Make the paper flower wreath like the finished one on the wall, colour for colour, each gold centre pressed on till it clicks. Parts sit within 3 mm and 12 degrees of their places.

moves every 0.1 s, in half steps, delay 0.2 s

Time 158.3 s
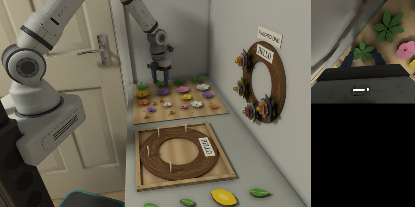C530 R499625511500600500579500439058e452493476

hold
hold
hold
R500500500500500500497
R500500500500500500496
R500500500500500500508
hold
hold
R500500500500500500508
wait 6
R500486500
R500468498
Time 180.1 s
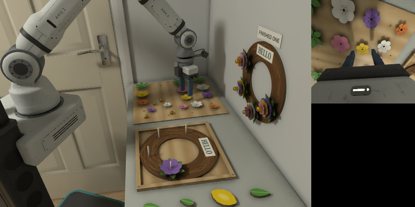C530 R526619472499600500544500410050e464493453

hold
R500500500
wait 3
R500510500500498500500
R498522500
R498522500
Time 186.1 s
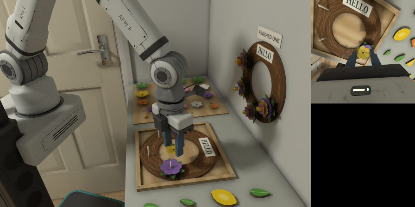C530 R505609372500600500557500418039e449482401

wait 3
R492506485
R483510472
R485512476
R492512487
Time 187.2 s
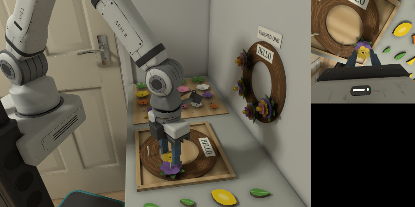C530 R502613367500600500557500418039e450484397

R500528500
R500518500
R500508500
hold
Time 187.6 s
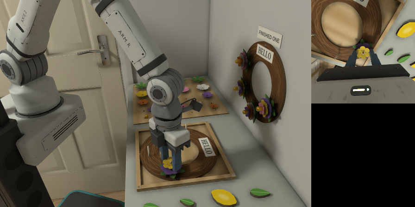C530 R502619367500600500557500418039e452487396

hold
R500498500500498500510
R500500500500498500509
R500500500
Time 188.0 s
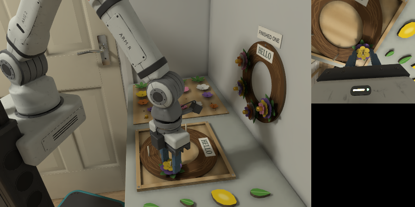C530 R502619367500600500558500418039e453487396

hold
hold
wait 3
R500476500
R501454508500500500491
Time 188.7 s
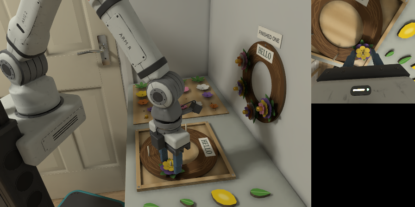C530 R502619367500600500558500419048e453487396

R508454545500498500500
R517474587500494500500
R524490610500490500500
R524496614500490500500
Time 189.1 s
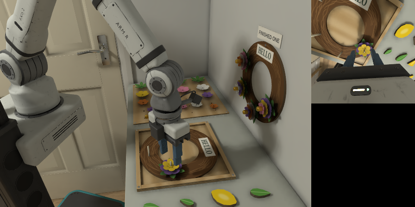C530 R504612373500600500559500419040e450482403

R522500614500490500500
R522500614502492500500
R522500614502492500500
R522500612502490500500
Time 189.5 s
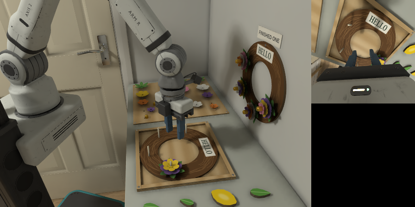C530 R509611397500600499565499424039e452480415

R522500614500490500500
R522500614500492500500
R522500614502492498500
R524502612502490498500
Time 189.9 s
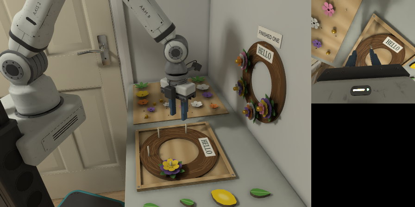C530 R514611421500600499569500428039e455481428

R523514608502490500500
R520526599502492500500
R513532572500494500500
R509530541500496500500
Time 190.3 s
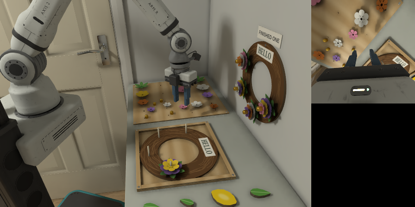C530 R519613444500600500574500433039e458485439

R504524519
R503516508502498498500
R500508504
hold
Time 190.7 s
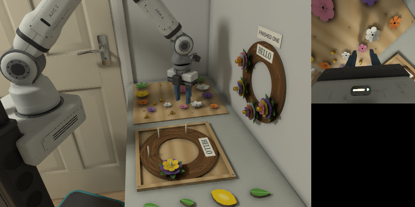C530 R520619453500600499576500435039e462489443

hold
hold
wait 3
R500512500
R500524500
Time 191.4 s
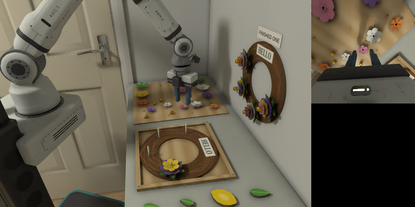C530 R520619453500600500576500435039e462489443

R500524500
R500516500500500500497
R498510500500500500496
R500508500
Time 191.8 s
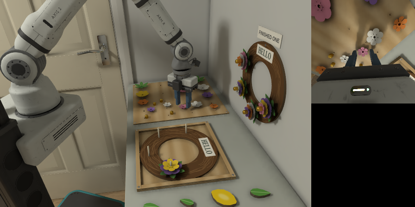C530 R520624453500600500576500435039e464491444

hold
R500500500500500500497
hold
R500500500500500500497
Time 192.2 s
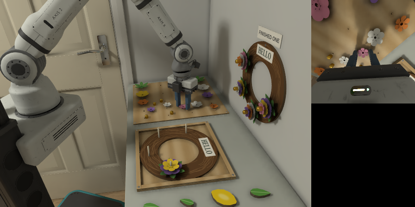C530 R520625453500600500576500435032e465492444

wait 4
R500500500500500500497
R500500500500500500496
R500500500500500500509
R500494500500500500497
R500482500500500500496
R499462496500500500509
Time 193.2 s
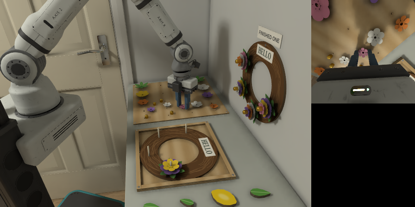C530 R520625453500600500576500435028e464492444

R498440488500500500509
R494434467500506500509
R488446436500516500500
R485466411500524502500
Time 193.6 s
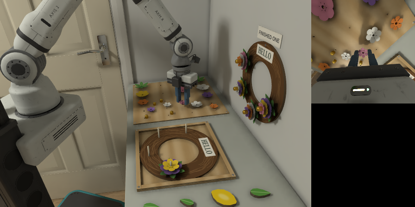C530 R520615451501600500576500435028e458485441

R482486399500528502500
R483496395500528500500
R483500395498528500500
R483500395498528500500
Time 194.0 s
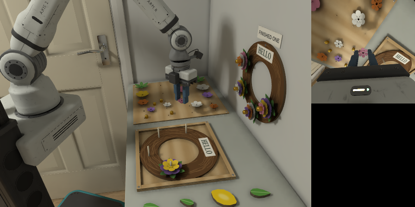C530 R516609433500600500563500423028e454481430

R483500397500528500500
R483500397500528500500
R481500395498528500500
R481500395498528502500
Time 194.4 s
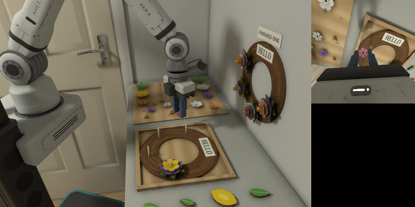C530 R513609411500600501546500411028e452480419

R483500397500528502500
R483500397500528500500
R482500399498526500500
R485500411498522500500
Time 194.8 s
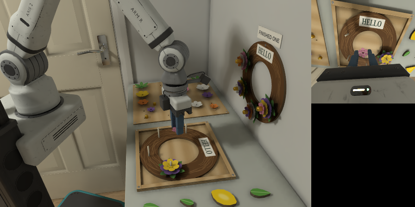C530 R509609388500600501526501404028e451481408

R490500436498518500500
R493500461500512500500
R497498475500506500500
R498500486500504500500
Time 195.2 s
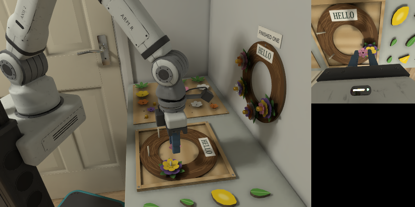C530 R506609372500600500511500401028e449482401

hold
hold
hold
hold
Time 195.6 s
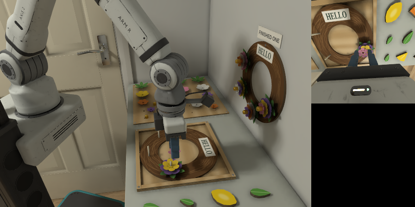C530 R505609369500600500509500400028e449483400

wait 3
R491504491
R484510484
R486514486
R493512495
R498512500
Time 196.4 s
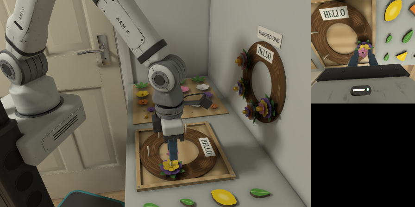C530 R503611367500600500509500400028e449483398

R498514500
R500520500
R500524500
R500518500
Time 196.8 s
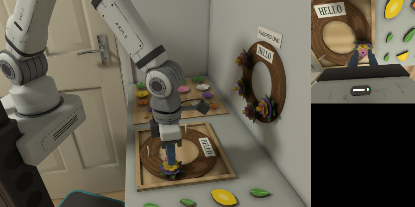C530 R502614367500600500509500400028e450485397

R500512500
R500506500
hold
hold
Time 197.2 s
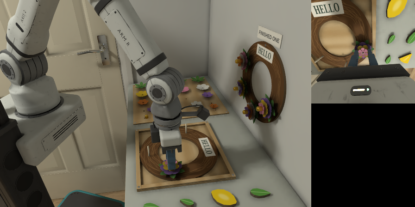C530 R502617367500600500509500400028e452486396

R500500500500500500510
R500500500500500500509
hold
hold
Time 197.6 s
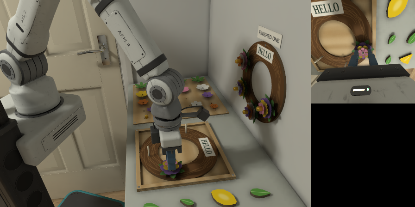C530 R503618367500600500509500400031e452486396

hold
hold
R500478504
R496460516500498500484
R485464553500496500500
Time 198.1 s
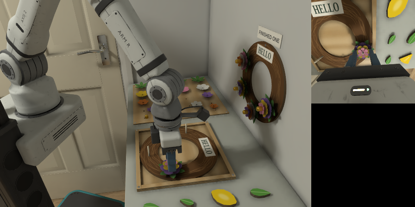C530 R503616367500600500509500400037e451485397

R477482590500494500500
R472492607500494500500
R470496609500494500500
R470500607500492500500
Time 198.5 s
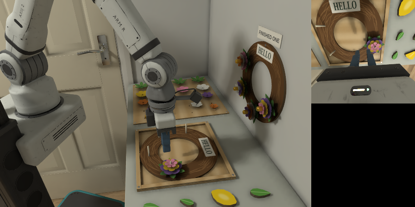C530 R499611383500600500513500401021e446478406

R470502609500492500500
R470500609502492500500
R470498609502492500500
R470502607502494500500
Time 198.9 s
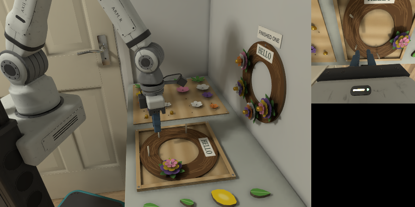C530 R492611406500600499518499402021e443474418

R472504607502494500500
R473516605502492500500
R474526595500492500500
R481532570
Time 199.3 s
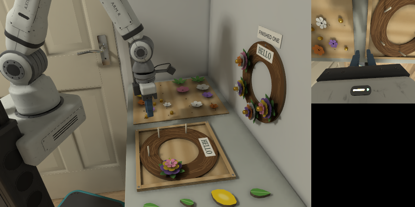C530 R486612429500600500523500403021e442472430

R491530541502496500500
R496524520
R497516510
R498508504
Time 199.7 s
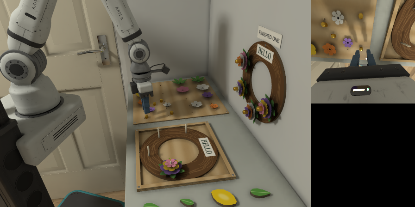C530 R484618439500600500526500404021e446474436

hold
hold
hold
hold
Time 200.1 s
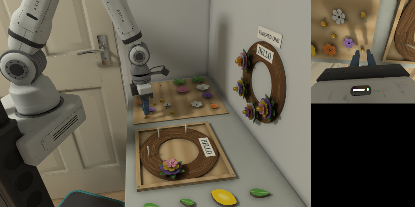C530 R483619440500600500526500404021e447475436

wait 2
R500512502
R500524504
R500528502
R498522500
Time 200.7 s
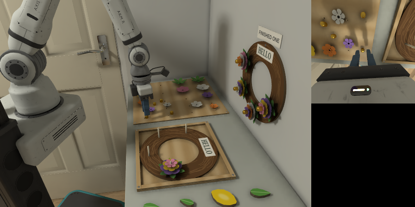C530 R483622440500600500526500404021e449477437

R498512500
hold
hold
R500500500500500500479
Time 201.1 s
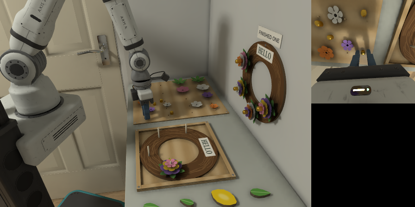C530 R483625440500600500526500404021e451479437

hold
hold
hold
hold
hold
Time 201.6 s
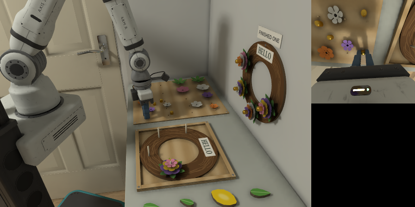C530 R483625440500600500526500404012e451479437

R500486500
R500468498
R501446490
R507434477
R517442448
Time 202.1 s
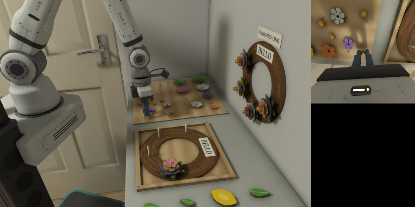C530 R483619439500600500526500404012e446475436

R524460418
R529480401
R529492397
R531500397
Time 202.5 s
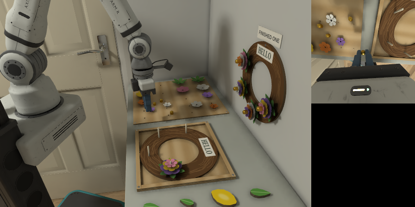C530 R488610424500600501526501404012e440471427

R531502397
R531500397
R529500397
R529500397
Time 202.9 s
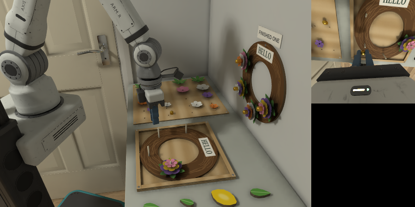C530 R494610403500600501526501404012e443474416

R531500397498500502500
R531500399
R528500405498500500500
R521500426
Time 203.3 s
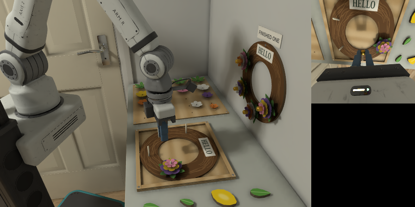C530 R500610381499600500526501404012e447479405

R514500451
R509500473
R504500484
R503500492
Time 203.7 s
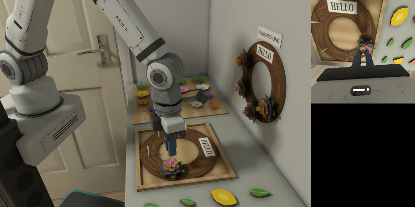C530 R504610369500600500526500404012e449482399

hold
R500500500
hold
R500498500
hold
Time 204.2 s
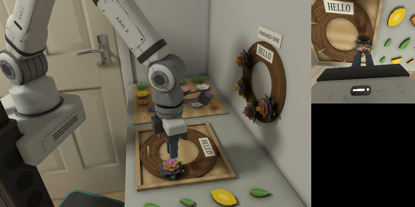C530 R504610368500600500526500404012e449483399

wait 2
R494506497
R493514495
R495514495
R498510498
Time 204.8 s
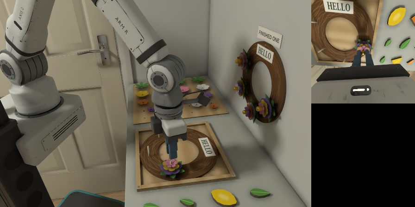C530 R503611367500600500526500404012e449483398

R498512500
R498516500
R500516500
R500512500
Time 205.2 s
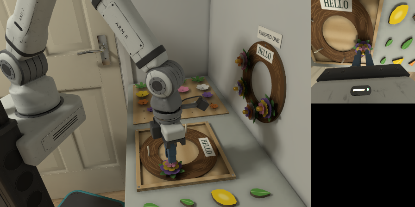C530 R503614367500600500526500404012e450484397

R500506500
R500502500
hold
hold
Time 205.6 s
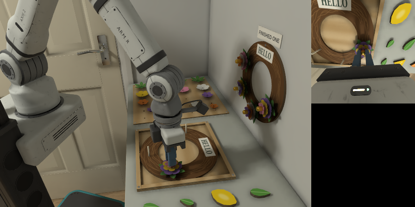C530 R503615367500600500526500404012e451485397

R500500500500500500510
R500500500500500500506
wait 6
R502488502
R502478502
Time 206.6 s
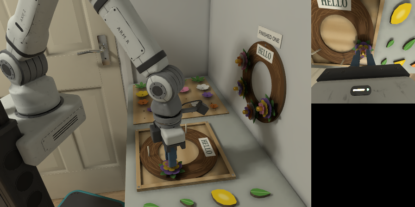C530 R503616367500600500526500404018e451485397

R500482500
hold
hold
R500500500500500500481
